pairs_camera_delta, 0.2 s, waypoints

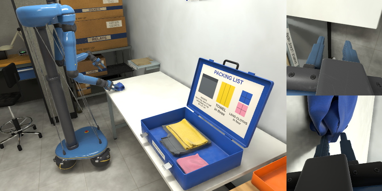R -277 -78 2084, 77 26 58, 41 -90 -14, 26. L -466 -314 2284, 62 65 44, -76 64 13, 41. Base. Camera 850, -7 -90 -43

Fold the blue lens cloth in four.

R: position x=+2 y=-4 z=+0 | L: position x=+0 y=+0 z=+0 | base forward=+0 left=+0 turn_left=+0.0
